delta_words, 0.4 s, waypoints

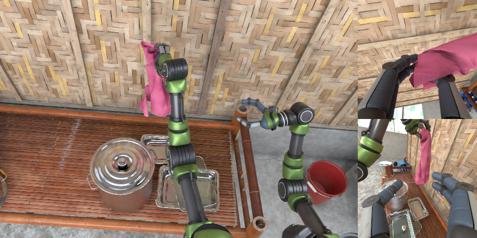R 340 1011 811, -89 13 43, 40 -22 89, 60, tips 0 -39 145, 12 38 147, -12 38 146. L -12 891 1026, -21 9 97, -19 97 -14, 0, tips 0 7 145, 12 -5 147, -12 -4 147. Camera 1783, 6 80 60, 100 -7 0

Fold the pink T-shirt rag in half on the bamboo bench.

R right 5 down 106 away 37 tipnear 5 cw 3 tipleft 5 open 1t500500500i500500500m500500500 L right 64 up 6 near 17 tipaway 4 cw 7 tipleft 1t500470481i500525486m500523487
